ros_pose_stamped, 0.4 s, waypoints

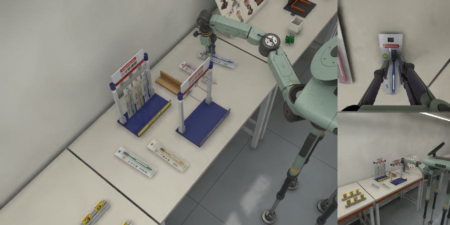R 826 -140 32, -17 -3 -98, 20 -98 0, 24. Base. Camera 7 1087 1611, 39 -40 -83, -77 -63 -6
pose: {position: {x: 0.8260, y: -0.1404, z: 0.0325}, orientation: {x: 0.991, y: 0.100, z: -0.087, w: 0.007}}
gripper: {position: 0.0241}
base: {forward: 0.0000, left: 0.0000, turn_left: 0.000}

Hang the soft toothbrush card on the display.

pose: {position: {x: 0.8170, y: -0.1481, z: 0.0753}, orientation: {x: 0.994, y: 0.095, z: -0.061, w: 0.010}}
gripper: {position: 0.0203}
